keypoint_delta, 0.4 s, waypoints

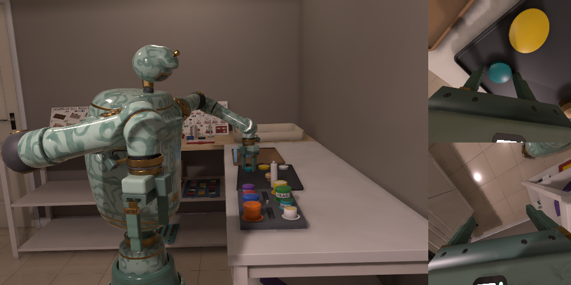R -136 297 661, 1 100 -1, 27 0 96, 110. L 158 473 1765, -1 100 0, 62 0 -79, 62. Base. Camera 490, -1 19 98, 100 4 0

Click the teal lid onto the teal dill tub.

R502500498497502503497500503 L500498500484500520516500480 B500500500
